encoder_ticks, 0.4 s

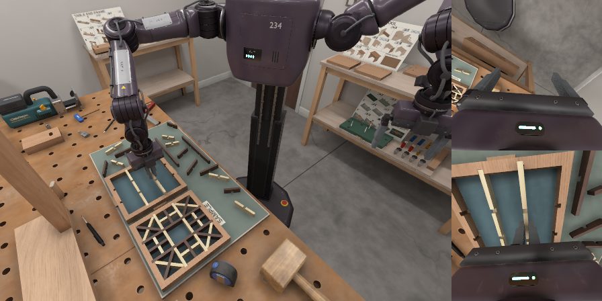R joints 88 50 -114 90 -65 -2 69, 485 -292 54, 0 -1 -100, -87 49 0, 7. L joints 14 129 -19 125 -65 29 120, 329 433 291, 0 0 -100, 0 100 0, 110. Torso joints 878. Base. Camera 906 192 702, -67 -29 -68, -38 92 -2
3046,2619,753,3072,1311,2028,2836,7,2203,3515,1828,3465,1309,2381,3409,110,878,0,0,2048

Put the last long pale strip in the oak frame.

3043,2619,752,3072,1316,2026,2836,0,2204,3515,1828,3465,1309,2381,3409,110,878,0,0,2048
